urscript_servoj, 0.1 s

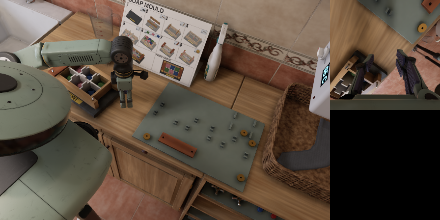R joints -85 113 57 130 51 98 -6, 509 49 120, 0 1 -100, -75 -66 0, 58. Torso joints 601. Base. Camera 71 -371 911, 50 27 -82, 56 -82 7
servoj([-1.4837, 1.9694, 0.9957, 2.2768, 0.8979, 1.7078, -0.1083])
rq_move(131)
set_torso([0.601])
set_base([0.000, 0.000, 0.0000])

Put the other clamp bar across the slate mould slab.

servoj([-1.2873, 1.9699, 1.0065, 2.3045, 0.8991, 1.6748, -0.1814])
set_base([0.000, 0.000, -0.0006])
